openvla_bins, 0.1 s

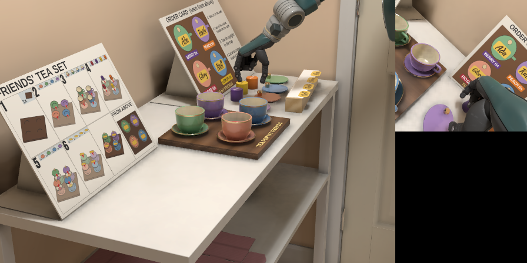R 157 -156 1925, 3 93 37, -96 -9 28, 34, tips 15 13 124, 15 80 125, 6 43 74, -10 40 66, -22 39 59. Base. Camera 1433, -2 -93 -36

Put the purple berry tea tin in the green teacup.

123 124 144 129 130 129 90 128 128 128 128 128 128 128 128 128 128 128 128 128 128 128 128 128 128
